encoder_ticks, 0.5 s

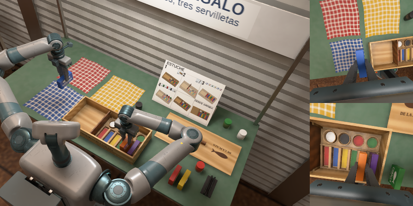R joints 87 23 -88 125 88 -92 103, 442 -37 90, 0 0 -100, -1 -100 0, 27. L joints 122 68 -105 106 105 -101 38, 520 450 266, 0 0 -100, 0 -100 0, 27. Torso joints 694. Base. Camera -221 -472 1390, 59 26 -77, 49 -87 8
3037,2305,1045,3472,3045,998,3219,27,3437,2822,855,3250,3247,899,2478,27,694,0,0,2048

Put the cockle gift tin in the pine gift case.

3010,2307,1024,3471,3008,1010,3216,20,3437,2821,855,3249,3247,898,2478,21,694,0,0,2048
